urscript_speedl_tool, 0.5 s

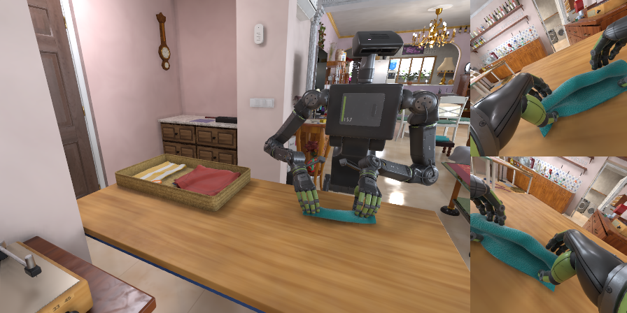R 301 469 797, 22 93 -31, -15 -29 -95, 52, tips 15 14 124, 21 80 125, 4 82 125, -13 79 122, -27 80 111. L 449 468 765, -33 90 -27, 24 36 90, 42, tips 15 -19 124, 21 -75 125, 4 -76 125, -12 -70 122, -28 -73 110. Base. Camera 1295, 0 31 95, 100 1 0

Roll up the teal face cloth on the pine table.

speedl(in_tool([0.001, -0.010, -0.006, -0.14, -0.01, -0.04]), a=5) # right
rq_move(137) # right
set_thumb([0.000, 0.006, 0.000]) # right
set_index([0.000, -0.005, 0.000]) # right
set_middle([-0.001, -0.005, 0.000]) # right
set_ring([0.000, -0.006, 0.000]) # right
set_little([0.001, -0.005, 0.001]) # right
speedl(in_tool([0.001, 0.012, -0.005, 0.12, 0.00, 0.03]), a=5) # left
rq_move(143) # left
set_thumb([0.000, 0.000, 0.000]) # left
set_index([0.000, 0.000, 0.000]) # left
set_middle([0.000, 0.000, 0.000]) # left
set_ring([0.000, 0.000, 0.000]) # left
set_little([0.000, 0.000, 0.000]) # left
set_base([0.000, 0.000, 0.000])
